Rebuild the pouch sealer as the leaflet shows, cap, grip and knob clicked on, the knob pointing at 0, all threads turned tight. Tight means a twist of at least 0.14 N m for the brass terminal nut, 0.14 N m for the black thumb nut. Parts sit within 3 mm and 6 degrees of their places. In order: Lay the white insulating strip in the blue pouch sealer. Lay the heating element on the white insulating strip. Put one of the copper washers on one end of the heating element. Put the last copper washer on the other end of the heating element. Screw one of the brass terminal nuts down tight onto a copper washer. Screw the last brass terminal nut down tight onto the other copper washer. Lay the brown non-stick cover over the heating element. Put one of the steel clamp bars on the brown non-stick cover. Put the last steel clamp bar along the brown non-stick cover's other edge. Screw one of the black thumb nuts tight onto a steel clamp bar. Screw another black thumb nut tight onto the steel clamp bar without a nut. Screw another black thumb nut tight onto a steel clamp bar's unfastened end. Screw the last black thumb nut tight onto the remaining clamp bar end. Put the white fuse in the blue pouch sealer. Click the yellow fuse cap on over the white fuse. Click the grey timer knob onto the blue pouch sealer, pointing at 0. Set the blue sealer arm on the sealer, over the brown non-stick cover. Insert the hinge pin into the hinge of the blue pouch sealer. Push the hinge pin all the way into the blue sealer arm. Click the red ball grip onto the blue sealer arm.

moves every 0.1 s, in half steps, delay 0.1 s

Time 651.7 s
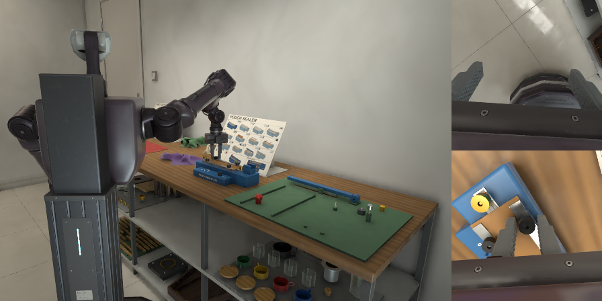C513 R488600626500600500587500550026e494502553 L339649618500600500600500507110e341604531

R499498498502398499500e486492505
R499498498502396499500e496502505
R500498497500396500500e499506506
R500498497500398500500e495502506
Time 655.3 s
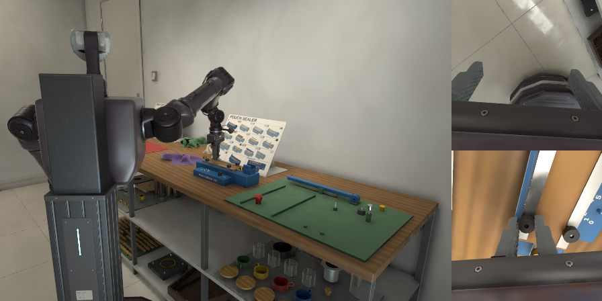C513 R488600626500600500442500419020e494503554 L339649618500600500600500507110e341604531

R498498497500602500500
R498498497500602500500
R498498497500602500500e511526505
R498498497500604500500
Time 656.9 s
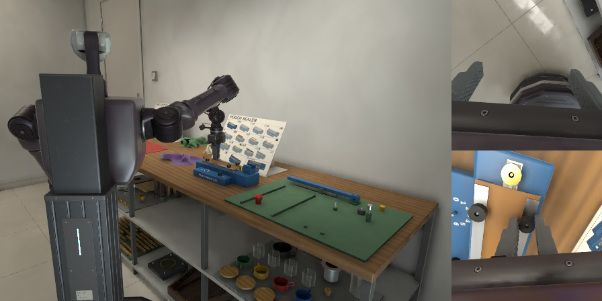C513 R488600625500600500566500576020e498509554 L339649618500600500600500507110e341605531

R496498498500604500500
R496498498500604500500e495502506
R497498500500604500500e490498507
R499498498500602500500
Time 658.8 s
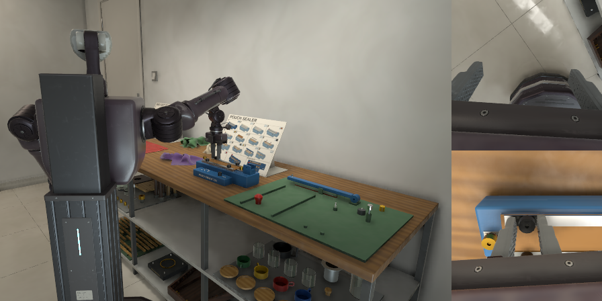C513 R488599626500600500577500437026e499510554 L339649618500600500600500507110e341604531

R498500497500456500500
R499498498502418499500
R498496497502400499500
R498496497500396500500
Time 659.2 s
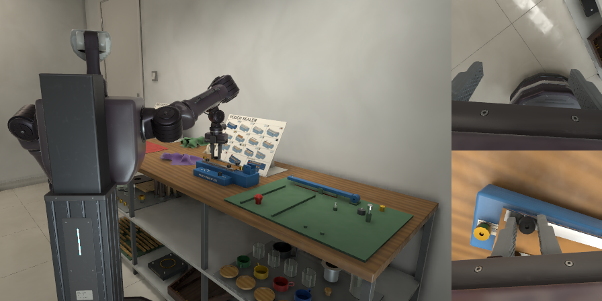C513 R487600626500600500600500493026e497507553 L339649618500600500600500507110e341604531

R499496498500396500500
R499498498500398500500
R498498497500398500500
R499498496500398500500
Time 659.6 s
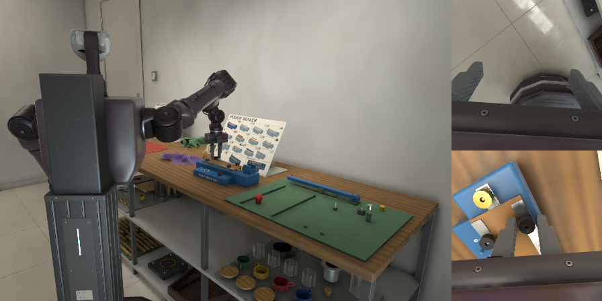C513 R487600625499600500576501565026e494503553 L339649618500600500600500507110e341604531

R499498498502396499500e482486506
R499498498502396499500e490498507
R499498498500396500500e495502506
R500498497500398500500e495502506
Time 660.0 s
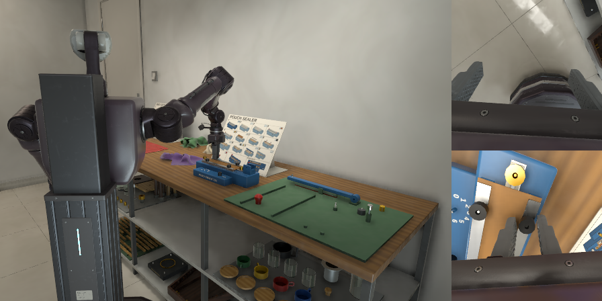C513 R488600626500600500516500599026e492501553 L339649618500600500600500507110e341604531

R499498498502398499500e495502506
R498498497502396499500e496504505
R498498497500396500500e496504505
R499498498500398500500e498506507
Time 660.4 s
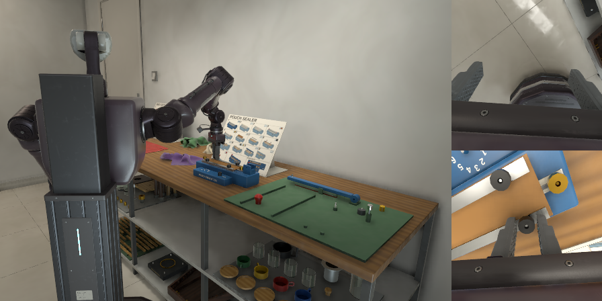C513 R488600626500600500442500581026e492501553 L339649618500600500600500507110e341605531

R499498498500398500500e495502506
R498498497502396499500e495500506
R498496497502396499500e496502505
R499496498500398500500e495502506
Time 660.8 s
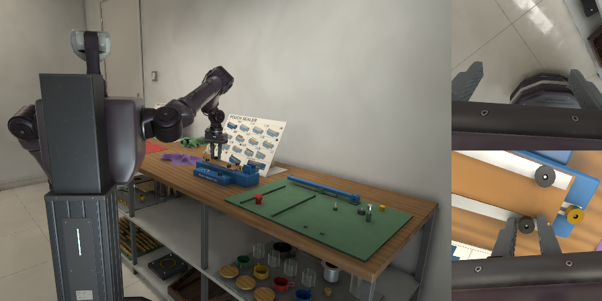C513 R487600626500600500401500517026e492501553 L339649618500600500600500507110e341604531

R499498498500398500500e493502508
R498498497500396500500e498506507
R498498497500396500500e499506506
R499498498500396500500e495502506
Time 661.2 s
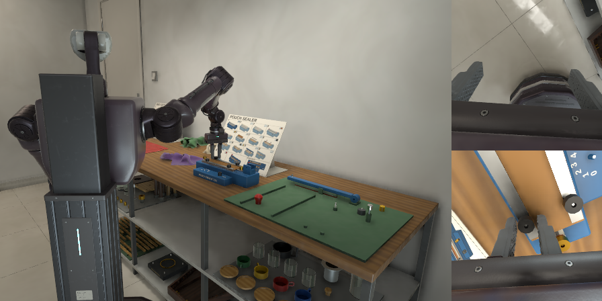C513 R488600626500600500419500442026e492501553 L339649618500600500600500507110e341604531

R499498498502398499500e495502506
R499498498502398499500e496504505
R498498497500396500500e492500506
R498496497500404500500
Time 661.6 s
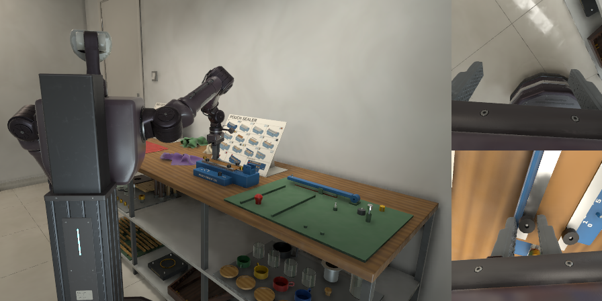C513 R488600626500600500483500401026e492501553 L339649618500600500600500507110e341605531

R498496497500440500500
hold
hold
R499498498500500500500
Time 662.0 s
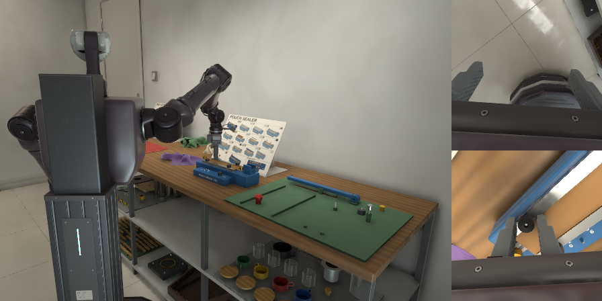C513 R487600625500600500510500400026e490499553 L339649618500600500600500507110e341605531

R499498498
hold
R499498498500500500474
hold
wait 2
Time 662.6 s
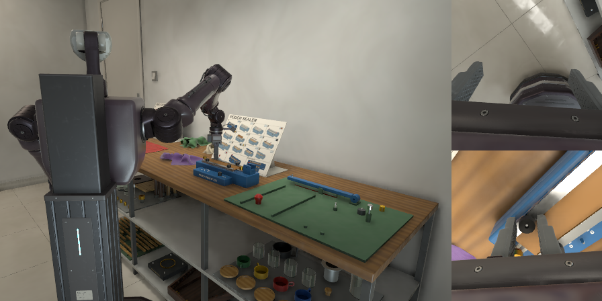C513 R488600626500600500510500401021e490499553 L339649618500600500600500507110e341605531

hold
hold
R498498497502508499500
R498498497502544499500
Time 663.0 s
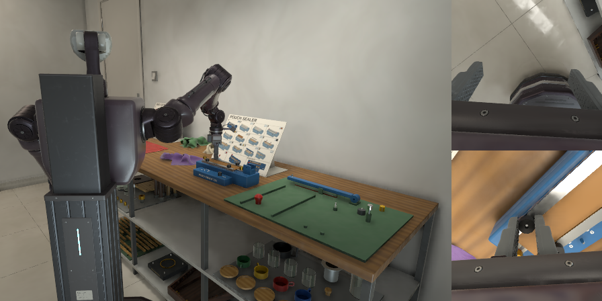C513 R488600626500600500508500400020e490499553 L339649618500600500600500507110e341605531

R498498497500582500500e515524507
R498498497500598500500
R499498498500602500500
R498498497500602500500
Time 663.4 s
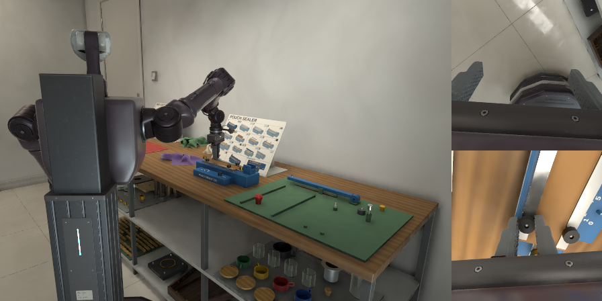C513 R488600626500600500435500424020e494503554 L339649618500600500600500507110e341604531

R498498497500602500500
R498496497500602500500e512526506
R498496497500602500500
R498496497500602500500
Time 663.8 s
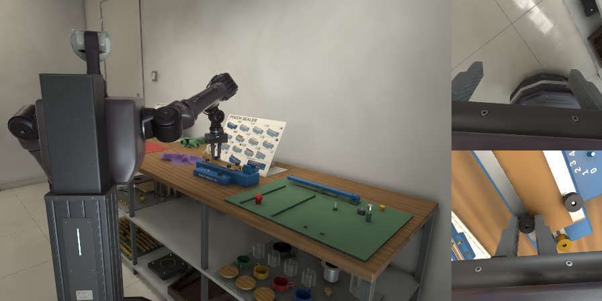C513 R488600626500600500402500481020e497508554 L339649618500600500600500507110e341604531

R498496497500602500500e499510506
R498496497500602500500e492498506
R498496497500602500500
R498496497500602500500e495500506
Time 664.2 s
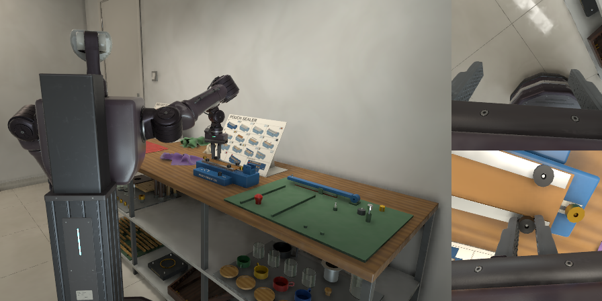C513 R488600626500600500417500555020e498509554 L339649618500600500600500507110e341605531

R498496497500602500500
R498496497500602500500e492498506
R498496497500602500500
R498496497500602500500e495500506
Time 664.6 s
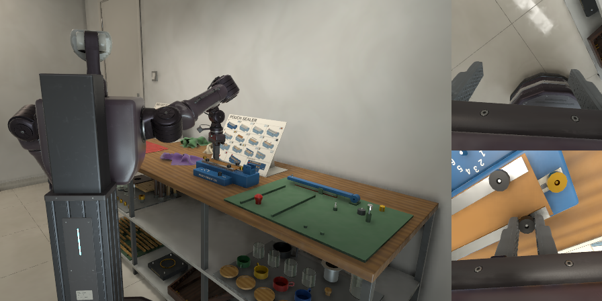C513 R488600626500600500489500599020e498509553 L339649618500600500600500507110e341605531

R498496497500602500500e492496506
R498496497500602500500
R498496497500602500500e495502506
R498496497500602500500
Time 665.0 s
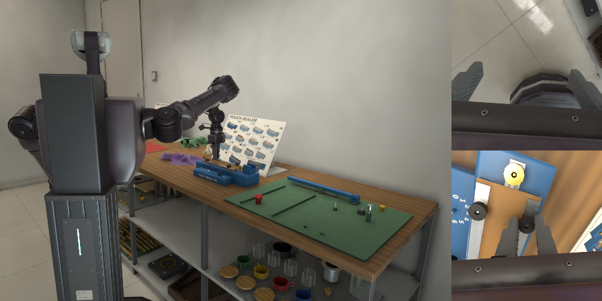C513 R488600626500600500554500584020e498508553 L339649618500600500600500507110e341605531

R498496497500602500500e493500508
R498496497500602500500
R498496497500602500500e493500508
R498496497500604500500
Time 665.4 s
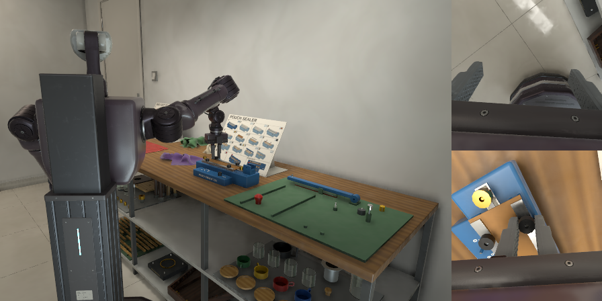C513 R488600626500600500597500523020e498508553 L339649618500600500600500507110e341604531

R498496497500596500500e492498506
R498496497500560500500
hold
hold
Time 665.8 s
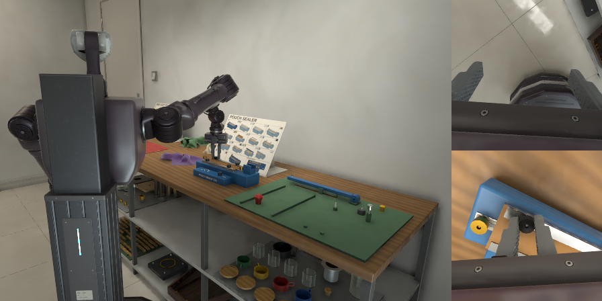C513 R488600625500600500597500478019e497508553 L339649618500600500600500507110e341605531

hold
hold
R498496497500502500510
R498496497500502500507
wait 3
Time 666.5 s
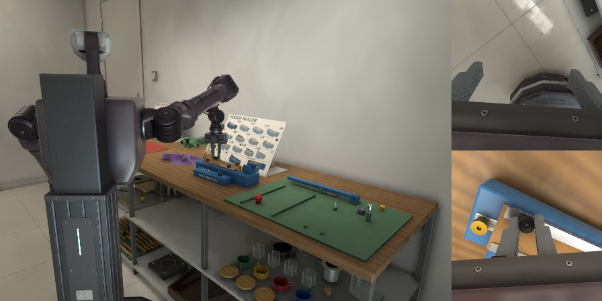C513 R488600625500600500597500477026e497508553 L339649618500600500600500507110e341605531

hold
R499496498
R499480498
R502462496
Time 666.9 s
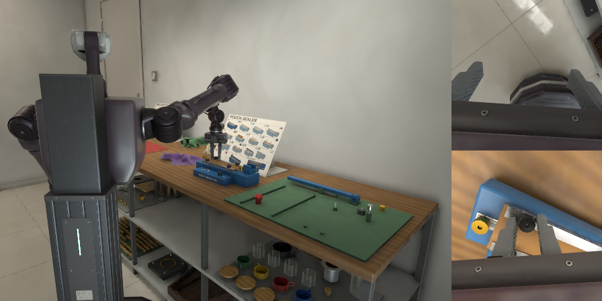C513 R488598626500600500597500477026e497507553 L339649618500600500600500507110e341605531

R511454482e501476484
R527456466500498500500e509470469
R549470445500496500500e526480451
R564486428500496500500e537488438
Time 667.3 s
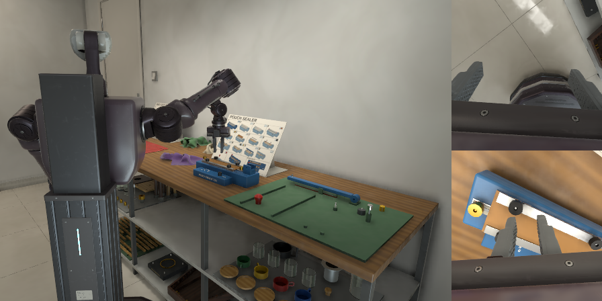C513 R496590617500600500598500479026e501502545 L339649618500600500600500507110e341605531

R572496423500496500500e533484434
R573496420500496500500e529486434
R570496419500496500500e526490434
R571496421499496498500e520492436
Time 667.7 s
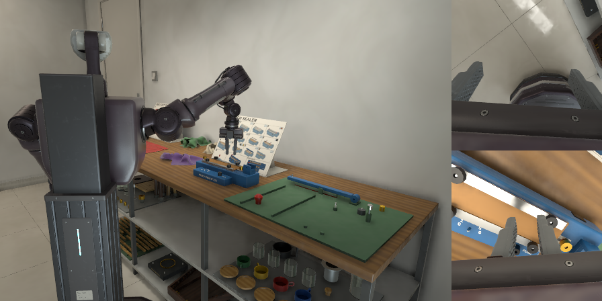C513 R510589602499600501598501481026e509500528 L339649618500600500600500507110e341604531

R573494420499496498500e517498438
R571496421499496498500e508490440
R570496419500496500500e502486444
R572494418499496498500e501490447
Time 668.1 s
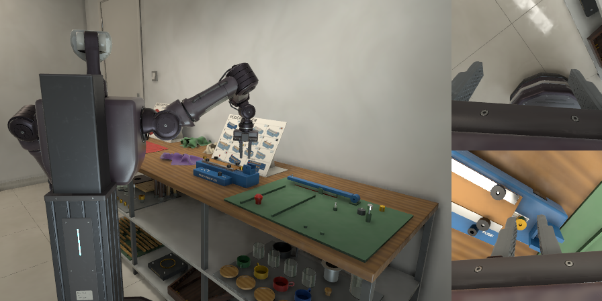C513 R527589586499600501599501485026e512498513 L339649618500600500600500507110e341604531

R573496420499496498500e500492453
R573496420499496498500
R573496420499496498500
R571496421500496500500
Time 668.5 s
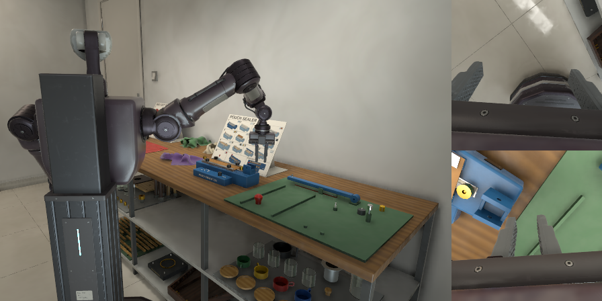C513 R543588569500600501599500488026e512496502 L339649618500600500600500507110e341604531

R571494421500496500500
R570494419499496498500
R571496421499496498500
R571496421499496498500
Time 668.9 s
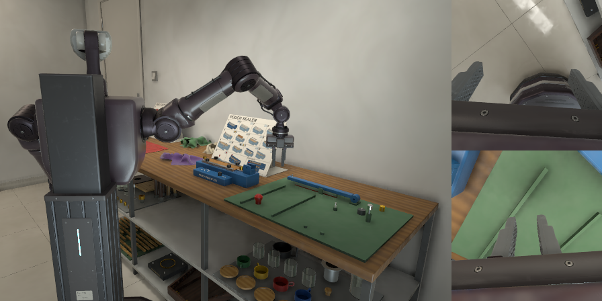C513 R560588552500600500600500491026e510495497 L339649618500600500600500507110e341604531

R571496421500496500500
R571496421500496500500
R571496421499496498500
R569496422499496498500
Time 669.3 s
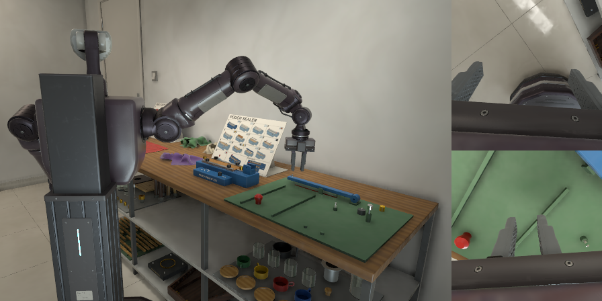C513 R576587535500600500600500494026e511496497 L339649618500600500600500507110e340604531

R569496422500496500500
R571496421500496500500
R571498421499496498500
R568502423500496497500
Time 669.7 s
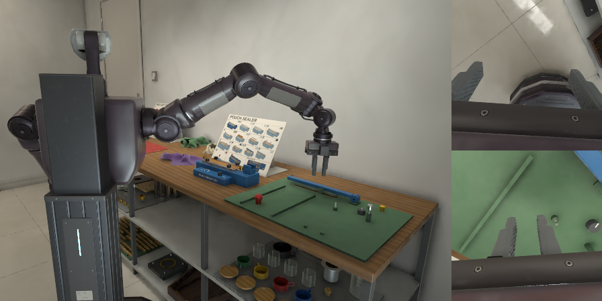C513 R592587518499600500600501498026e515502502 L339649618500600500600500507110e340604531

R554522438
R539540455499498498500
R520544476
R506532491
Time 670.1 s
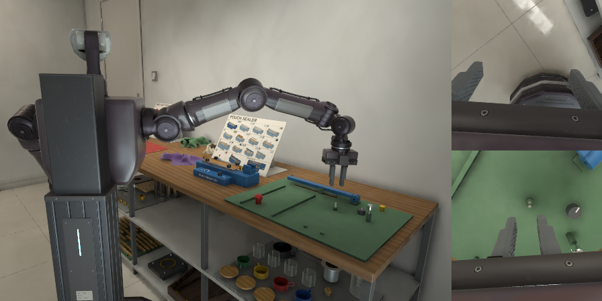C513 R602594508499600500600501500026e520513504 L339649618500600500600500507110e340604531

R499516496
hold
R497498500
hold
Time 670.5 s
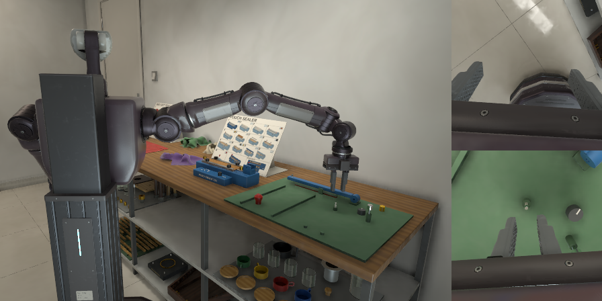C513 R602597508500600500600500499026e521514504 L339649618500600500600500507110e340604531

R497500500
R496512498
R496528498
R497540500
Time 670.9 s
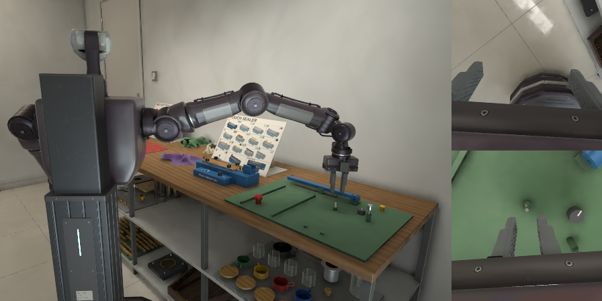C513 R602600508500600500600500499026e521516503 L339649618500600500600500507110e340604531

R498544501
R499538498502500499500
R497530500
R496522498
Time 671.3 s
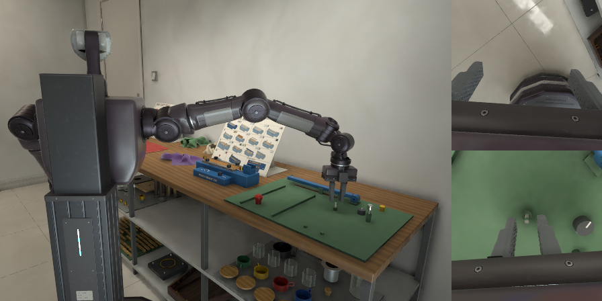C513 R602609509500600501600500499026e522521503 L339649618500600500600500507110e340604531

R496520498
hold
R499502498
hold
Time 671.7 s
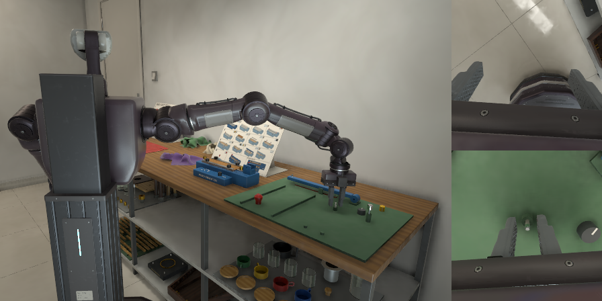C513 R602611509500600500600500499026e523522503 L339649618500600500600500507110e340604531

hold
hold
R498498497500500500494
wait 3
R497498500500500500494
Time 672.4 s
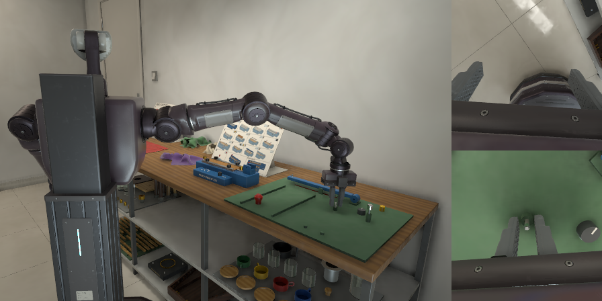C513 R602611509500600500600500499014e523522503 L339649618500600500600500507110e340604531

hold
R498498497500500500495
hold
R497498500500500500497
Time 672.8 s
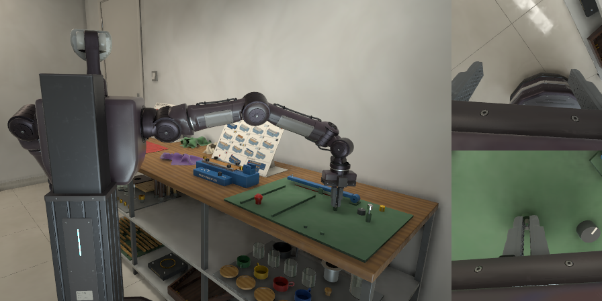C513 R602611509500600500600500499006e523523503 L339649618500600500600500507110e340604531

R497498500
hold
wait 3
R495498496
hold
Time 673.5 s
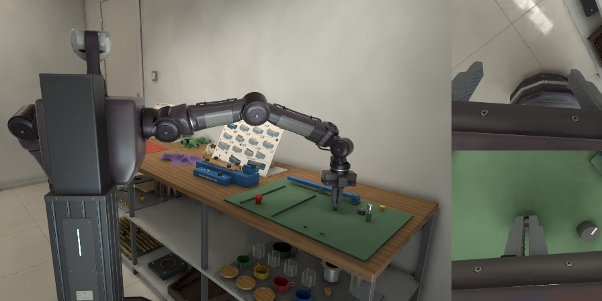C513 R602611509500600500600500499005e523522503 L339649618500600500600500507110e340604531

hold
R496480498
R494460499
R478450504
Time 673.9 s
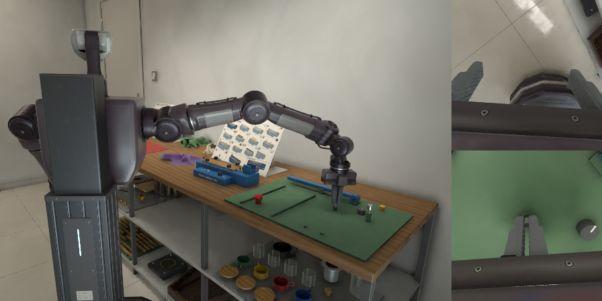C513 R602608509500600500600500499005e522520502 L339649618500600500600500507110e340604531

R456454515
R430468526
R409486532
R400496536
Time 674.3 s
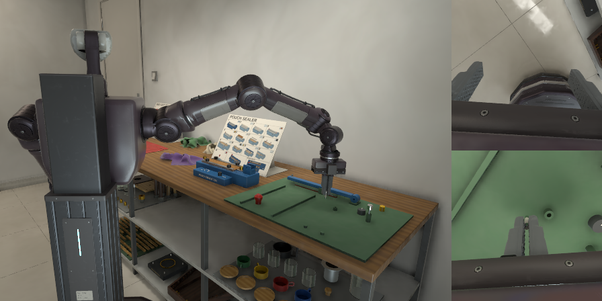C513 R588601514501600500600499499005e516506492 L339649618500600500600500507110e340604531

R398496537e465460452
R398496537
R399496539
R401496540
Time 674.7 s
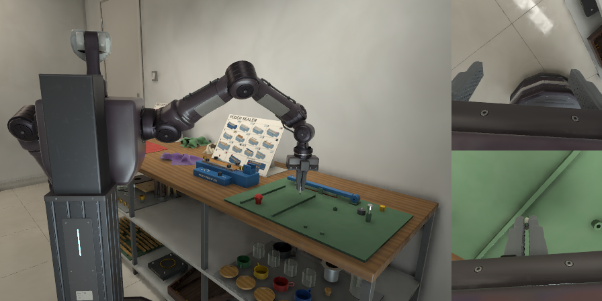C513 R563600523501600500600499499005e509498481 L339649618500600500600500507110e341604531

R403496543
R404496548
R406496551
R410496556
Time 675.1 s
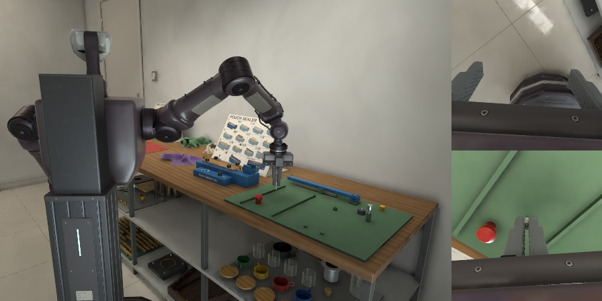C513 R542600534501600500600499499005e506497476 L339649618500600500600500507110e341604531

R413496561
R416496564
R418496567
R420496571
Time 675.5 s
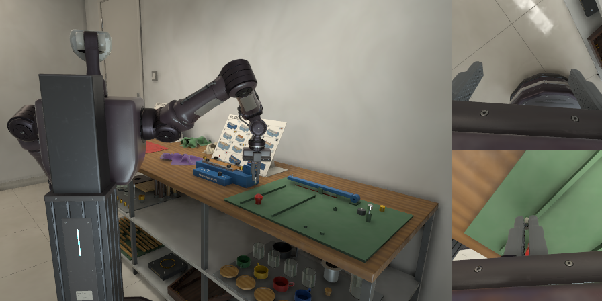C513 R526599546500600500600500499005e509500480 L339649618500600500600500507110e341604531

R424496573
R427496576
R431496578e528514579
R432496579e513494589
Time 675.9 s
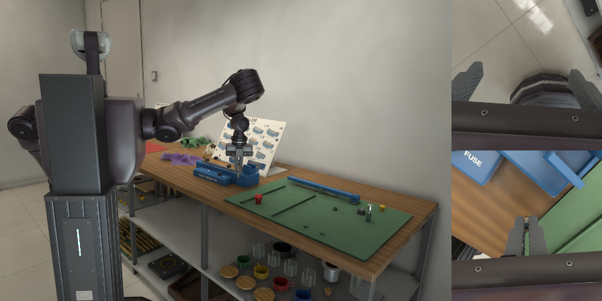C513 R510599563500600500600500499005e516504493 L339649618500600500600500507110e341604531

R431496578e504490594
R436496572e502504585
R447496563e495498575
R461496545e486484559
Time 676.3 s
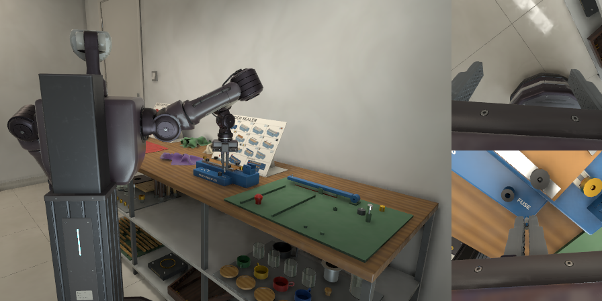C513 R497598579500600499600500499005e515503512 L339649618500600500600500507110e341605531

R474496529e487482539
R485496513
hold
hold
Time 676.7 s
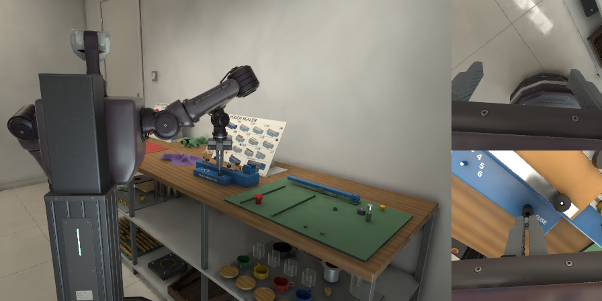C513 R493598583500600500600500499005e514501516 L339649618500600500600500507110e341604531

hold
hold
hold
R500498497
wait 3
R499502498
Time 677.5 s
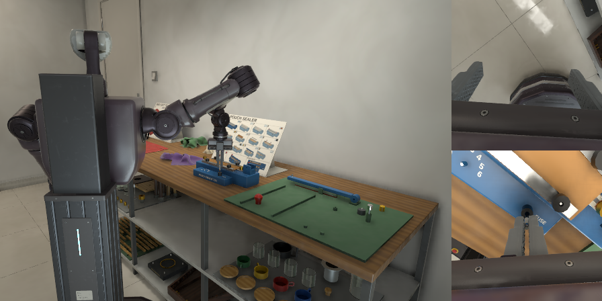C513 R493598583500600500600500499005e514501516 L339649618500600500600500507110e341604531

R499508498
R499510498
R500510497
R500512497
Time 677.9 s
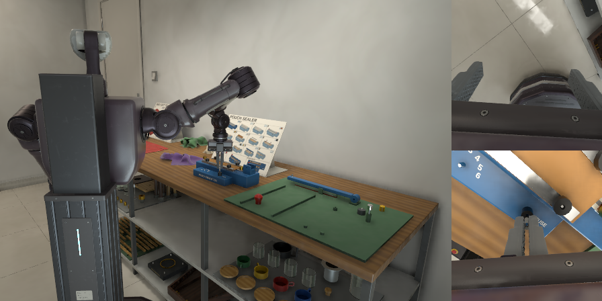C513 R493600583500600500600500499005e514502517 L339649618500600500600500507110e341604531

R499514498
R499514498
R498514497
R498508497
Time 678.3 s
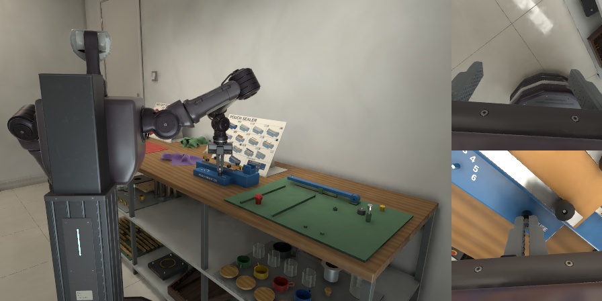C513 R493604583500600500600500499005e514503518 L339649618500600500600500507110e341604531

hold
hold
R500498497500498500519
hold
hold
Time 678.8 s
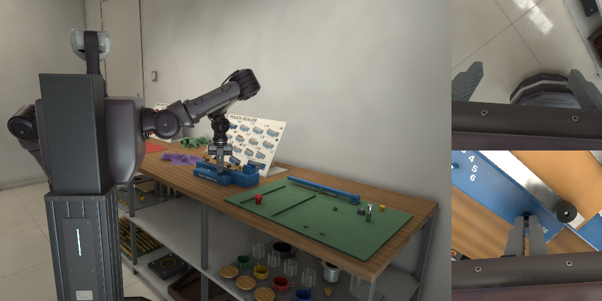C513 R494604583500600500600500500005e515504518 L339649618500600500600500507110e341604531

hold
hold
R498498497
R498488497
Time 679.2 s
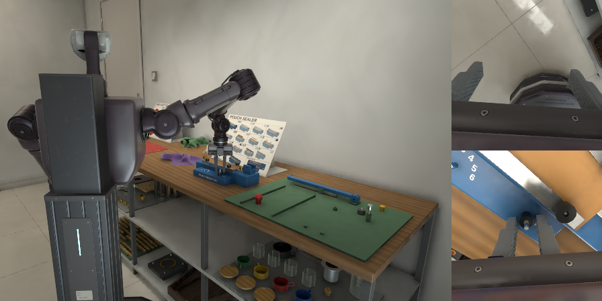C513 R494604583500600500600500500024e515504518 L339649618500600500600500507110e341604531

R499470498
R500450497
R502434496
R515422489e481464474
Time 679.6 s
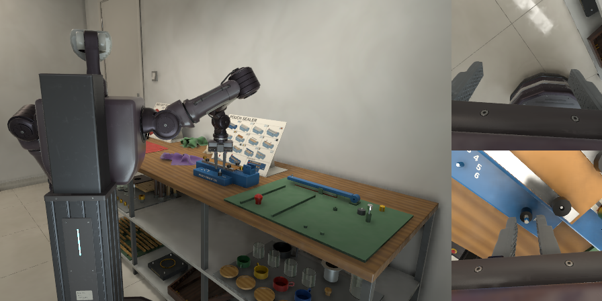C513 R494597583500600500600500500024e513500515 L339649618500600500600500507110e341604531

R536416481e467446462
R560430471e470452455
R581456461e484474457
R593486457e494492465
